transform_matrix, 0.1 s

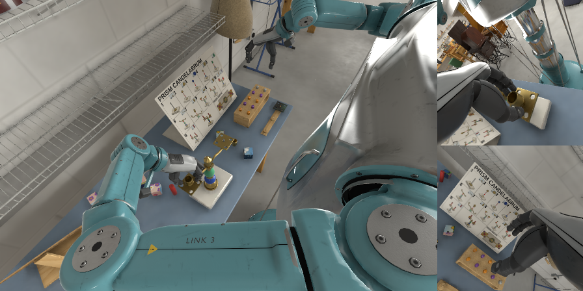R 401 -340 362, 0 0 -100, 100 0 0, 72, tips 15 3 124, 24 90 125, 6 90 125. L 395 153 251, 0 -1 -100, 61 79 -1, 35, tips 16 -22 124, 24 -72 126, 6 -72 125. Base. Camera 145 347 875, 31 -46 -83, -85 -52 -3
right matrix: -0.005 1.000 0.000 0.401 1.000 0.005 -0.001 -0.340 -0.001 0.000 -1.000 0.362; gripper: 0.072; thumb: 0.015 0.003 0.124; index: 0.024 0.090 0.125; middle: 0.006 0.090 0.125
left matrix: -0.794 0.608 -0.001 0.395 0.608 0.794 -0.007 0.153 -0.003 -0.006 -1.000 0.251; gripper: 0.035; thumb: 0.016 -0.022 0.124; index: 0.024 -0.072 0.126; middle: 0.006 -0.072 0.125
base: 0.000 0.000 0.000

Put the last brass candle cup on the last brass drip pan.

right matrix: -0.005 1.000 0.000 0.401 1.000 0.005 -0.001 -0.339 -0.001 0.000 -1.000 0.362; thumb: 0.015 0.004 0.124
left matrix: -0.853 0.521 0.000 0.395 0.521 0.853 -0.007 0.155 -0.003 -0.006 -1.000 0.251; thumb: 0.015 -0.022 0.124
